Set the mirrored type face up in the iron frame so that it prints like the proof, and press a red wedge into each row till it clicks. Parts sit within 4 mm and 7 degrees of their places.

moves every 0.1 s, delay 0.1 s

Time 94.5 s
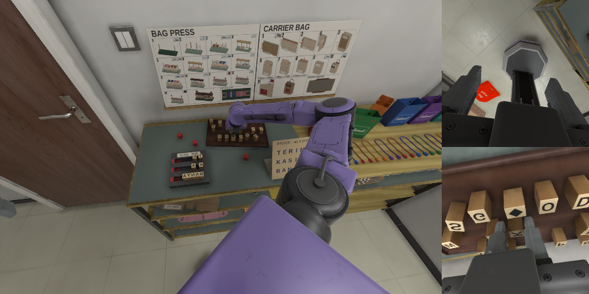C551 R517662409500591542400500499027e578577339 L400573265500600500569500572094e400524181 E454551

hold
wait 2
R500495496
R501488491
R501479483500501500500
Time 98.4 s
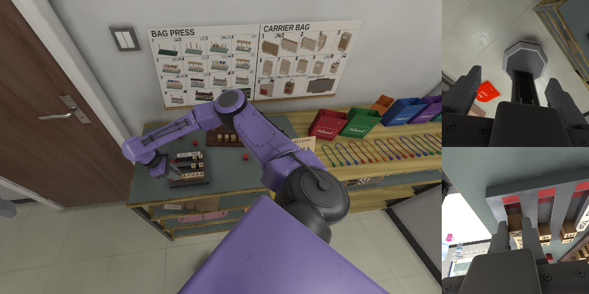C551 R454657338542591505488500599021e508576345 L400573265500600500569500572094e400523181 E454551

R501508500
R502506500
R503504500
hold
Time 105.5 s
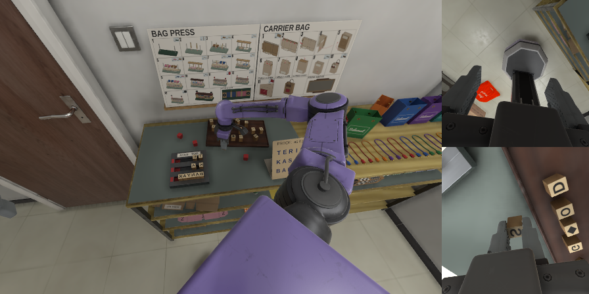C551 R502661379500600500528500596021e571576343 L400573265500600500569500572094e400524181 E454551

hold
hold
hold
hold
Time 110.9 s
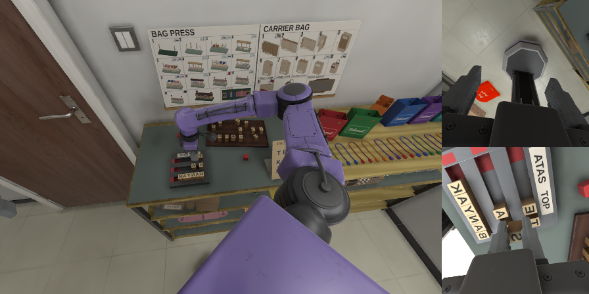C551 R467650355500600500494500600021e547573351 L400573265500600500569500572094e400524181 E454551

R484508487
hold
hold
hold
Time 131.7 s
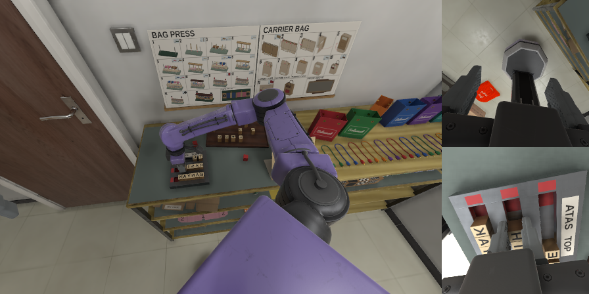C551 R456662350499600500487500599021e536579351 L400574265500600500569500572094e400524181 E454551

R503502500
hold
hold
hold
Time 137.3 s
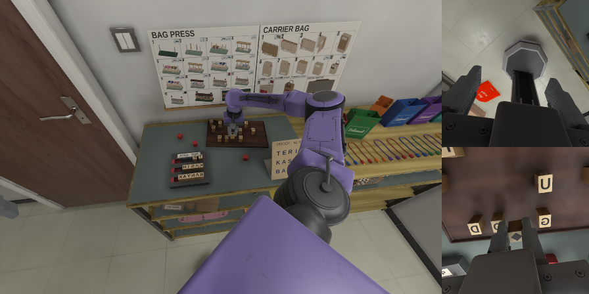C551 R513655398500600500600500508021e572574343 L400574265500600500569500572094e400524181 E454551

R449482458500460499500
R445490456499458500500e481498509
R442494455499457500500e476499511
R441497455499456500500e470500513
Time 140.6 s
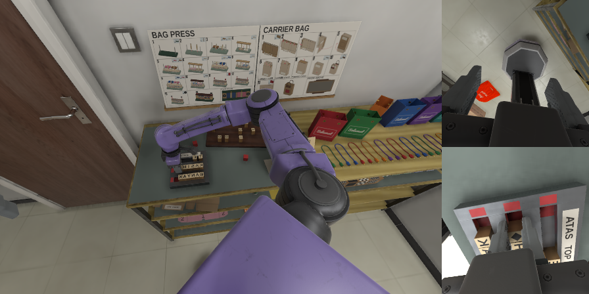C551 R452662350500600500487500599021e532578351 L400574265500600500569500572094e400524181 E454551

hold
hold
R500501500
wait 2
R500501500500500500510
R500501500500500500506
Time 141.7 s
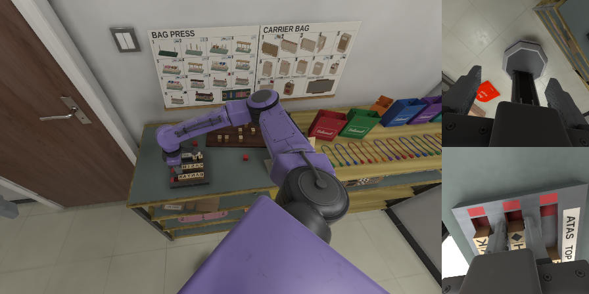C551 R453663350500600500487500599027e532579351 L400574265500600500569500572094e400524181 E454551

R501481502500501500500e508494501
R505474511504508501500e512491501
R510471523508515503500
R517473537513524505500
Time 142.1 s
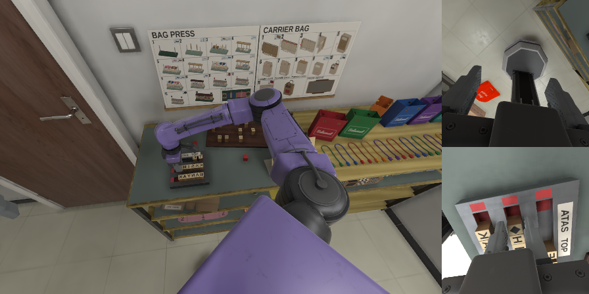C551 R454657352499600503493497600027e535577351 L400574265500600500569500572094e400524181 E454551

R522479547516530507500
R527487554517534509500e533493500
R529493559518535511500e533497499
R530498560518535513500e533501498
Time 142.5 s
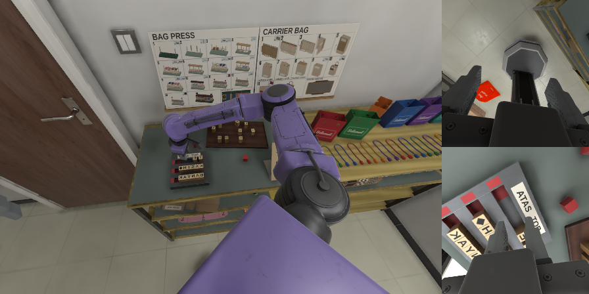C551 R461652367495598521526481595027e544574351 L400574265500600500569500572094e399525181 E454551

R530501560519535514500e532504496 Le501501500
R530503560519535517500e529506495
R531504560518534518500e528509494
R531504560518533521500
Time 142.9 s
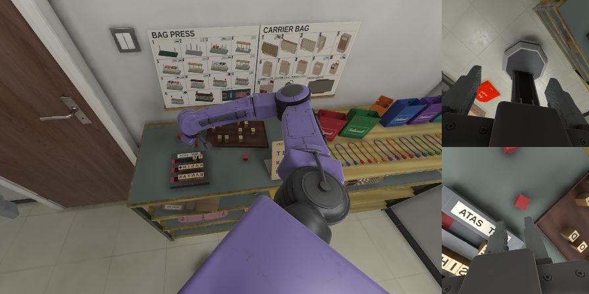C551 R470652385491591541561472574027e553575350 L400574265500600500569500572094e400524181 E454551

R531504560517532522500
R531504560517530524500
R531505560517529525500
R529506557516526525500
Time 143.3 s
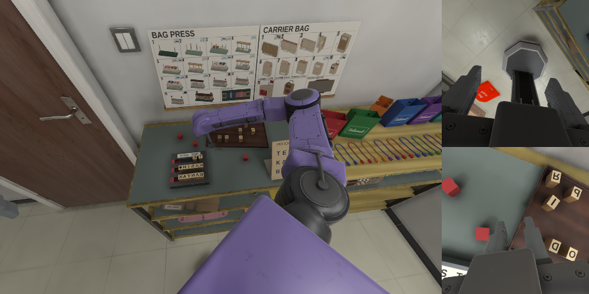C551 R479653403488579560587479545027e560577348 L400574265500600500569500572094e400524181 E454551

R525507553514522523500
R521507546511518520500
R516506538509513517500
R510504525506509511500
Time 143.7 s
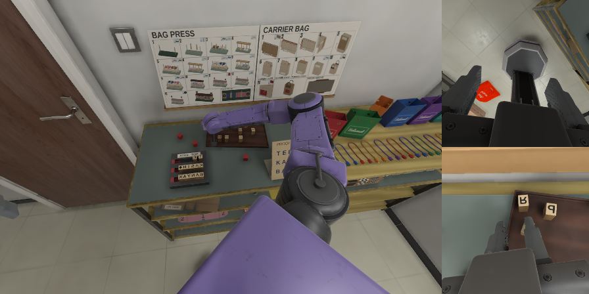C551 R486655418486567572597495524027e562579347 L400574265500600500569500572094e400524181 E454551

hold
hold
hold
hold
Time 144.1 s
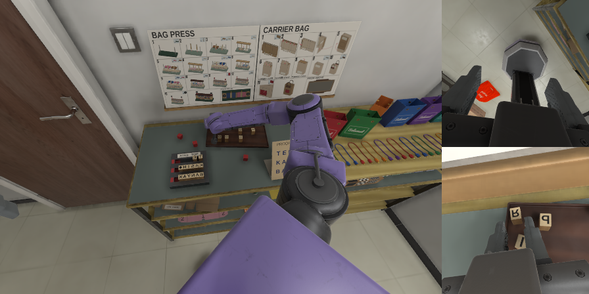C551 R487656421485564575598500520027e561580347 L400574265500600500569500572094e400524181 E454551

hold
R499505505
R497510510500501500500
R496515516
R495518520
R496517520
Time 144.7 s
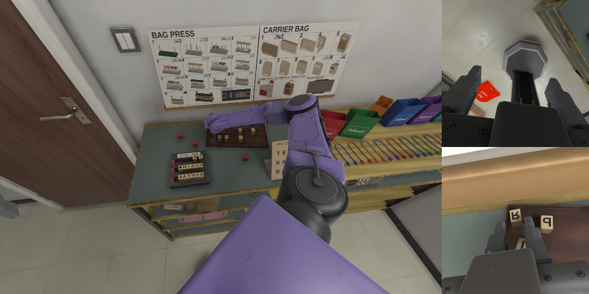C551 R486659424486564575598500519027e557581349 L400574265500600500569500572094e400524181 E454551

R496514517
R498509511
R499505506
hold
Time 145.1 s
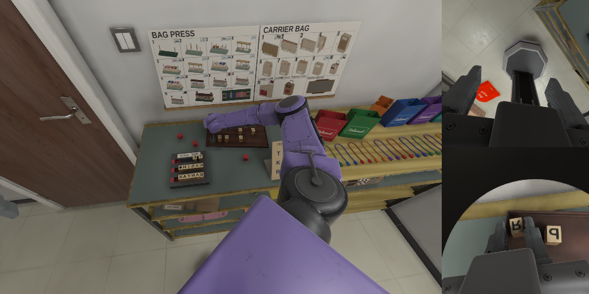C551 R486663429486565575598500519027e553583349 L400574265500600500569500572094e400524181 E454551

hold
hold
R500500500500500501473
hold
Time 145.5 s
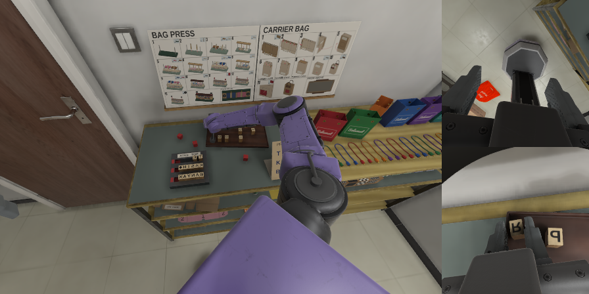C551 R485663430486564575598500519019e553583349 L400574265500600500569500572094e400524181 E454551

hold
hold
R500498499
R501492494
R502485488
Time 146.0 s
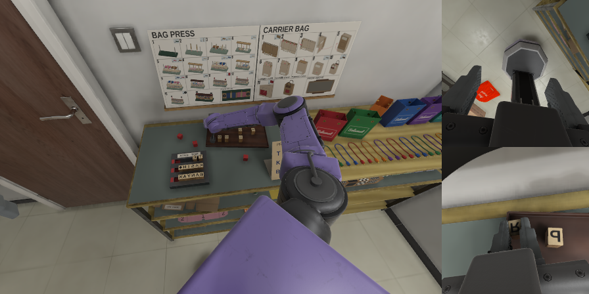C551 R486663429485564575598500519017e553583349 L400574265500600500569500572094e400524181 E454551

R503475478
R504469469
R505469456
R506475444501501500500
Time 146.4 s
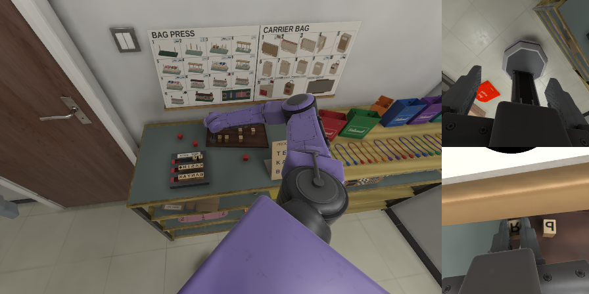C551 R486655421485564575598501519017e561580348 L400574265500600500569500572094e400524181 E454551

R508485434501502500500
R509496429501503500500
R511506428500503500500
R513514429500503500500
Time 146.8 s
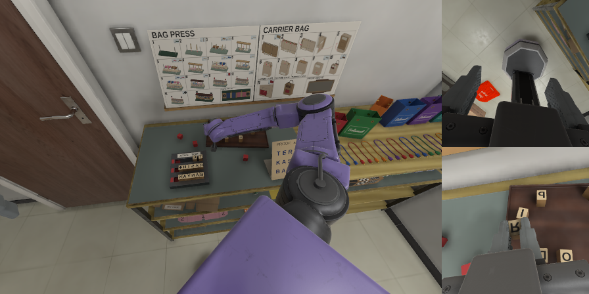C551 R489652402487564576599501517017e569578344 L400574265500600500569500572094e400524181 E454551

R514519436499503500500
R515522443e507509495
R513522455500502499500
R511521465
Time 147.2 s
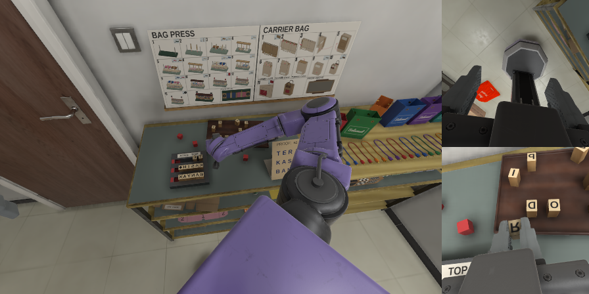C551 R493658384489564576599501514017e572580343 L400574265500600500569500572094e400524181 E454551

R507514478
R504508488
hold
hold
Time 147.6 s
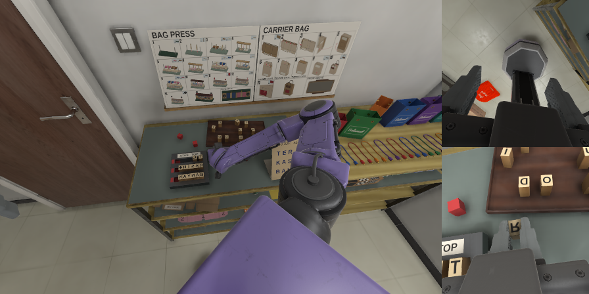C551 R495661378490564576599500514017e571582343 L400574265500600500569500572094e400524181 E454551

hold
hold
R500504500
R500508500
R500510500
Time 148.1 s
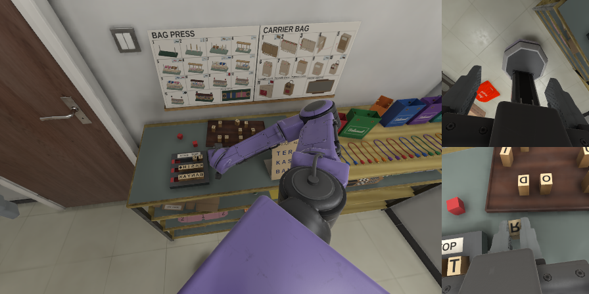C551 R495662378490564576599500514017e571582343 L400574265500600500569500572094e400524181 E454551

R500510500
hold
hold
hold
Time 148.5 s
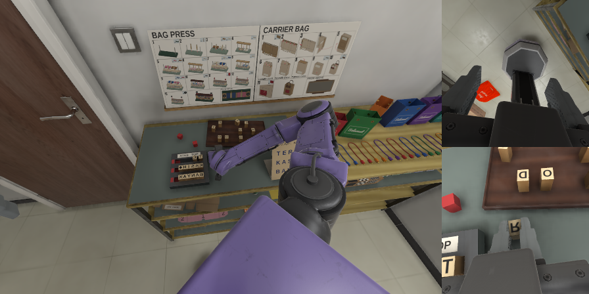C551 R495665378490564576599500514017e570583343 L400574265500600500569500572094e400524181 E454551

hold
R500501499499500500514
hold
R500500500
hold
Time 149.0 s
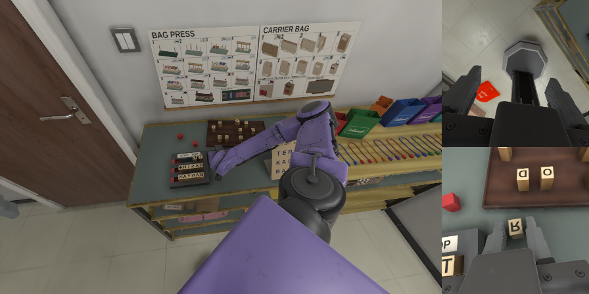C551 R495665378490564576599500514031e570583343 L400574265500600500569500572094e400524181 E454551

R500494500
R500486500
R500478500498497496500
R500476500494491489500
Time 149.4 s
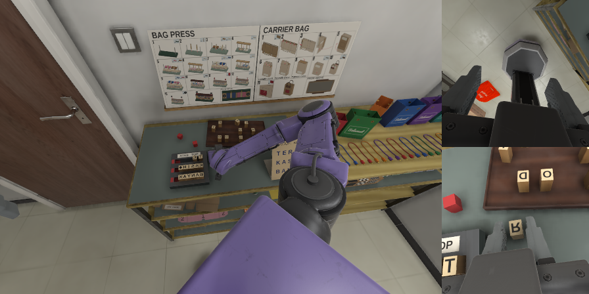C551 R495662378490565576599500514031e571582343 L400574265500600500569500572094e400524181 E454551

R500479500489482480500
R500484500484473473500
R501489500480466468500
R501493500477460467500
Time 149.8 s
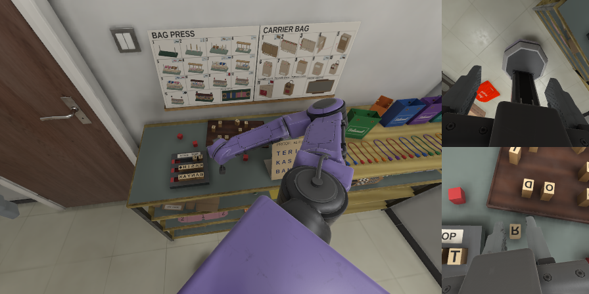C551 R495657378491577564591480536031e576578341 L400574265500600500569500572094e400524181 E454551

R501497499476456468500
R501500499475453471500
R501503499474451475500
R502505499474450479500
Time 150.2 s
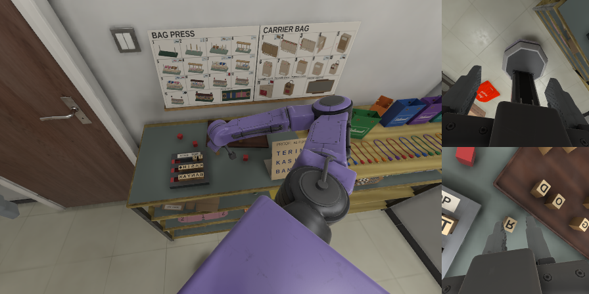C551 R496656378495592539556471577031e576576341 L400574265500600500569500572094e400524181 E454551

R502507499475451483500
R502508499476454487500e485501507
R501508499479459491500
R501508499482466494500
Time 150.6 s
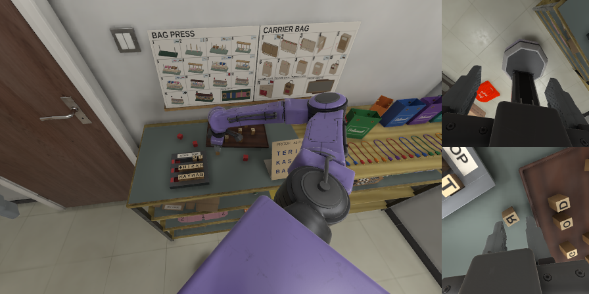C551 R496659378498599512509488599031e571576343 L400574265500600500569500572094e400524181 E454551

R501506499487475496500
R500504499492485498500
R500502499
hold
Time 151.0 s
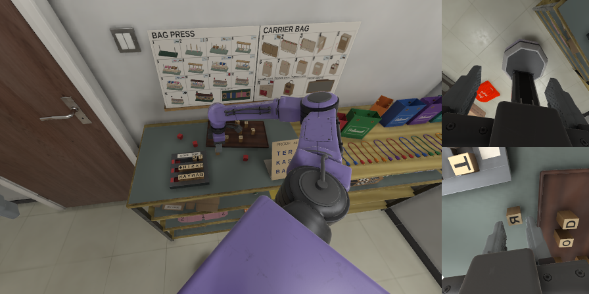C551 R496660378500600500487500599031e568576345 L400574265500600500569500572094e400524181 E454551

hold
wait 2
R501504500
R501507499500501500500
R501512499
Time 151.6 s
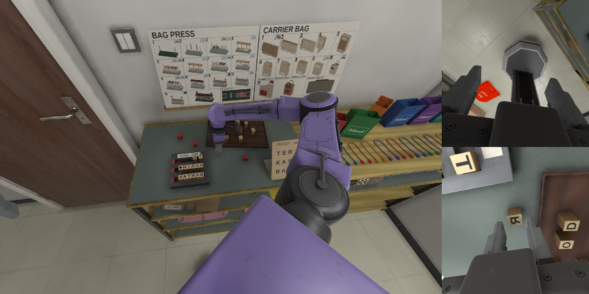C551 R496661378500600500487500599031e568577345 L400574265500600500569500572094e400524181 E454551

R500514499
R500514500
R500512500
R500509500
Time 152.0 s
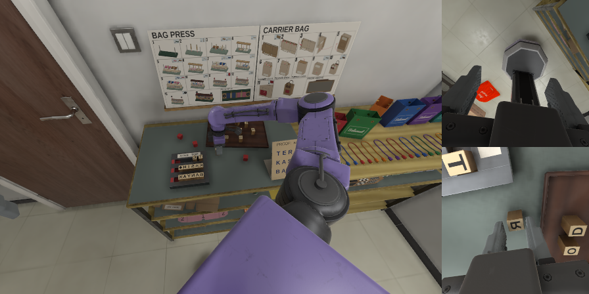C551 R496665377500600500487500599031e567577345 L400574265500600500569500572094e400524181 E454551

hold
hold
hold
hold
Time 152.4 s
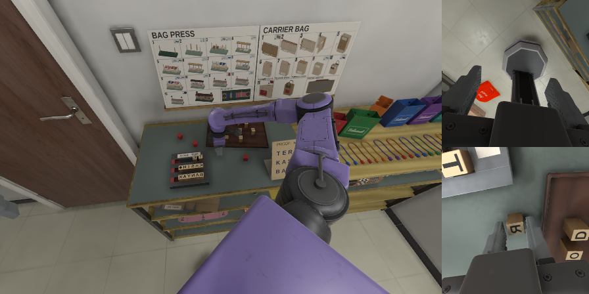C551 R496666377500600500487500599031e567578346 L400574265500600500569500572094e400524181 E454551

R500500500500500500469
hold
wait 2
R500498500
R500491500500499500500
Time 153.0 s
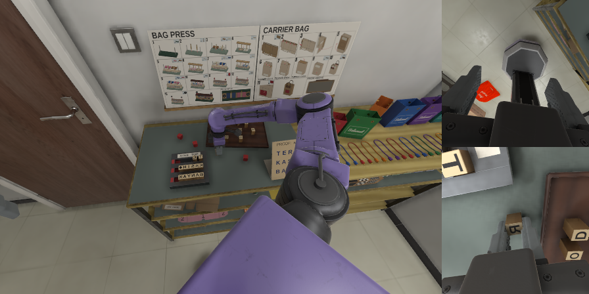C551 R496666377500600500487500599021e567578346 L400574265500600500569500572094e400524181 E454551

R499483499500496500500
R495478498500485500500
R490477495500472500500
R484478493500458500500
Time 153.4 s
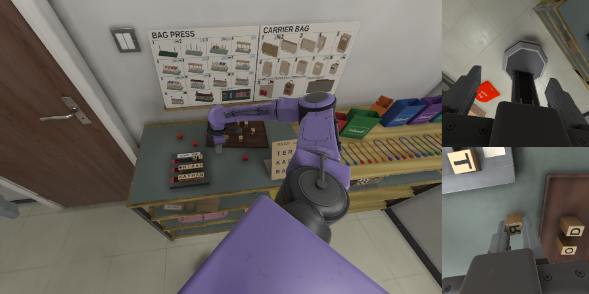C551 R495661377500600500477500597021e567576345 L400574265500600500569500572094e400524181 E454551

R480480492500449500500e492499503
R478482492500443500500e490500504
R478484491500441500500e490500504
R478486490500440500500e487500505
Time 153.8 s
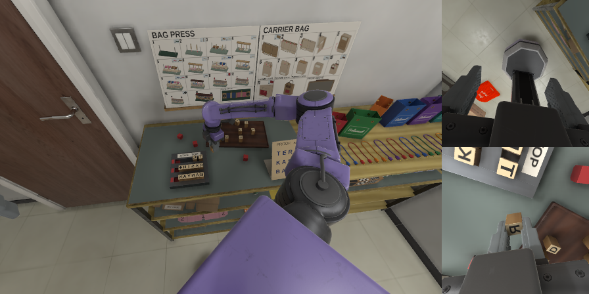C551 R490655375500600500429500571021e565576346 L400574265500600500569500572094e400524181 E454551

R477487490500440500500e486500505
R477489490500439500500e485501505
R477491491500439500500
R477493490500439500500
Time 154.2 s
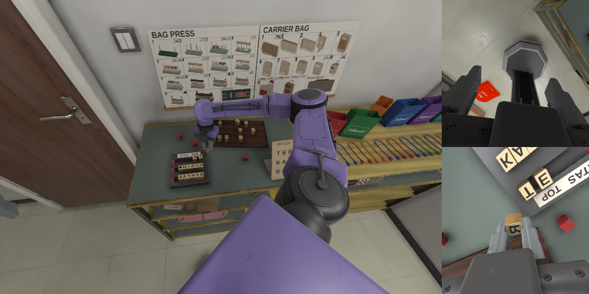C551 R483652372500600500401500516021e560576348 L400574265500600500569500572094e400524181 E454551

R477494490500440500500
R477496490500440501500
R477497490500440501500e482505504
R476498490500439501500e481506504
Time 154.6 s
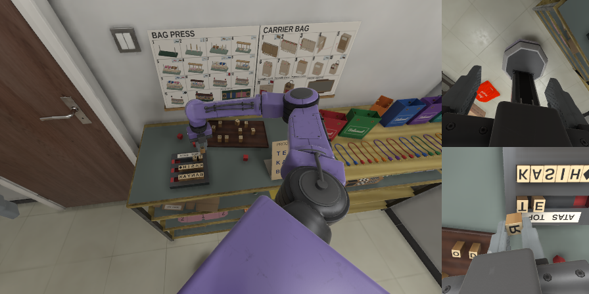C551 R476650369500600500411500455021e555576349 L400574265500600500569500572094e400524181 E454551

R476500490500439500500e480506504
R476501490500439500500e481507503
R477504490500440500500e479507503
R478506490500444500500e481508502
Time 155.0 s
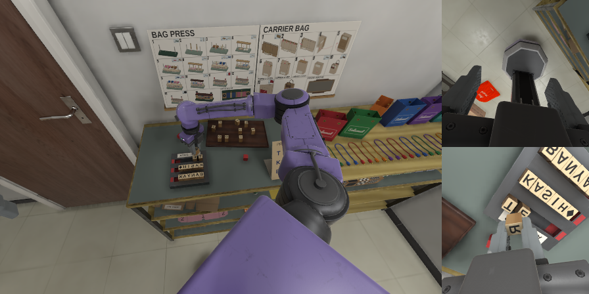C551 R469650366500600500454500411021e549578350 L400574265500600500569500572094e400524181 E454551

R480508491500449501500e483510501
R483509492500457501500e485508501
R487508494500466501500e489508500
R491506496500477500500e492505500
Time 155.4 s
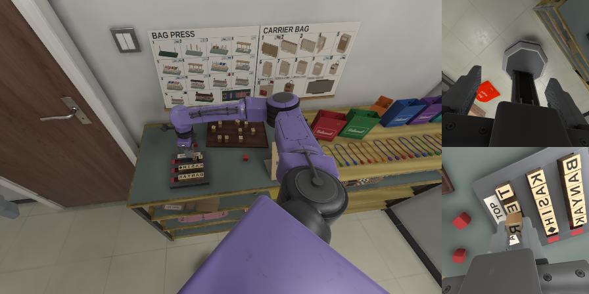C551 R463653363500600500501500400021e544581351 L400574265500600500569500572094e400524181 E454551

Re495504500
hold
hold
hold
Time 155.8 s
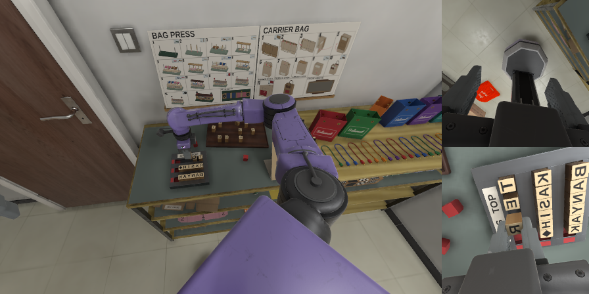C551 R462654363500600500512500401021e543582351 L400574265500600500569500572094e400524181 E454551

hold
R500505501
R501509502
R501514502
R501515501
R500515501
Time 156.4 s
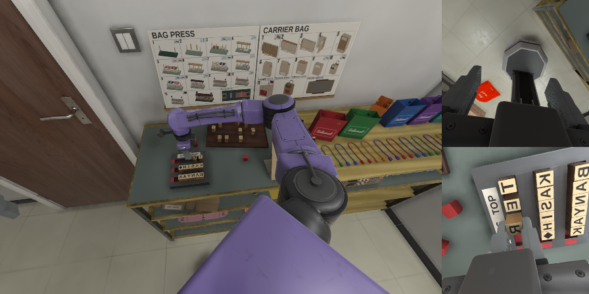C551 R462656363500600500512500401021e543583351 L400574265500600500569500572094e400524181 E454551

R500514500
R500512500
R501510500
R503508500
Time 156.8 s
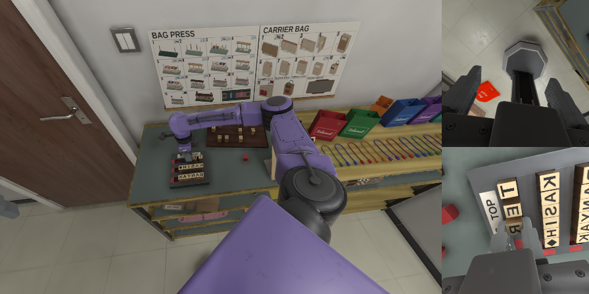C551 R462661363500600500512500401021e542584351 L400574265500600500569500572094e400524181 E454551

R505507501
R507504501
R508502501
R507501501
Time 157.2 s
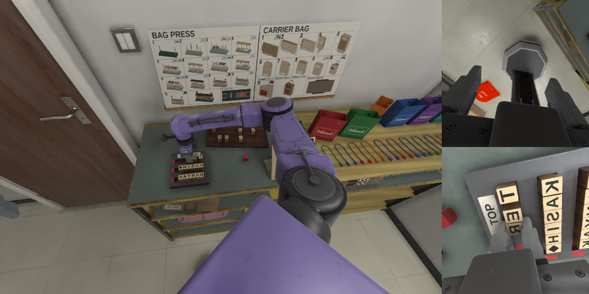C551 R463663364500600500512500401021e543584351 L400574265500600500569500572094e400524181 E454551

R505501501
hold
hold
hold
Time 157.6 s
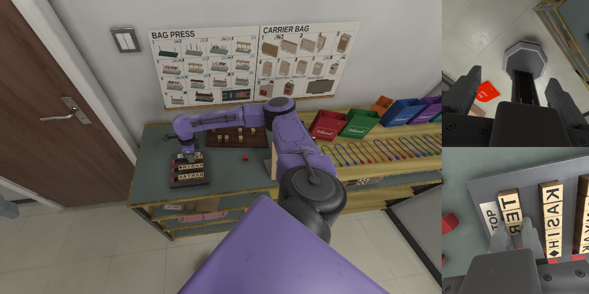C551 R465663364500600500512500401021e544584350 L400574265500600500569500572094e400524181 E454551

R500501500500500500510
R500500500500500500506
hold
R500500500
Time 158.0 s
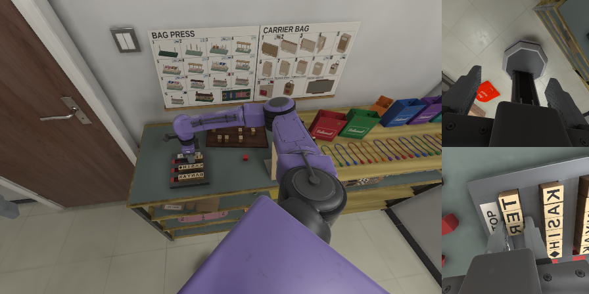C551 R465663364500600500512500401027e544584350 L400574265500600500569500572094e400524181 E454551

R500498500
R500491500
R501482501501502500500
R504476508505511499500
R508474518509522498500
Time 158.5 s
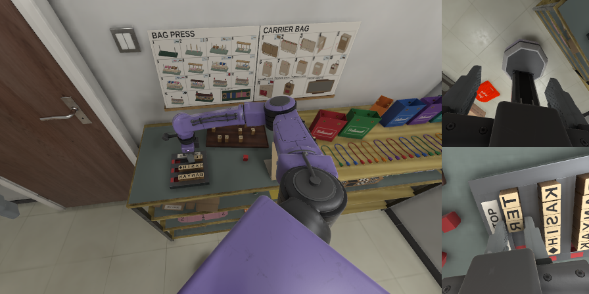C551 R465659364500600501510501401027e545583351 L400574265500600500569500572094e400524181 E454551

R513476528514535499500e510490500
R517480537518544500500
R520487542521550503500
R522493545523553505500
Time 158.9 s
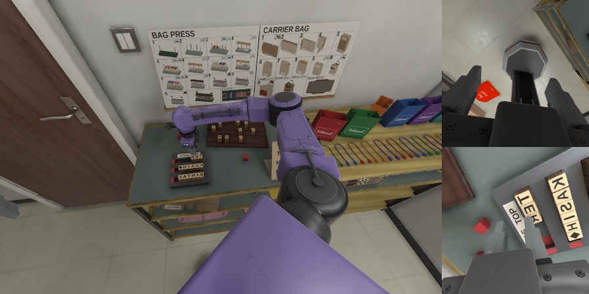C551 R469653374504599516471516406027e548579351 L400574265500600500569500572094e400524181 E454551

R523499546525553508500
R523501546526552511500e506501499
R523504547527551514500e509505498
R523505547527550517500
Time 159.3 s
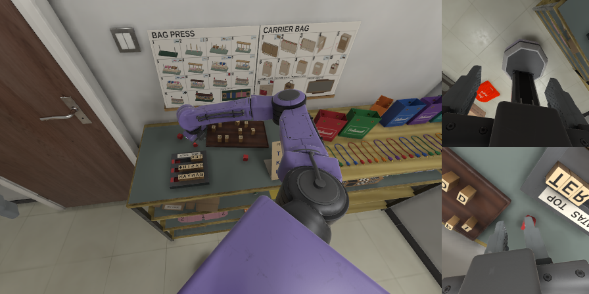C551 R476653387510592537426532441027e550579350 L400574265500600500569500572094e400524181 E454551

R523506547528548520500
R523507547528546522500
R522508546527542523500
R520509543525537523500
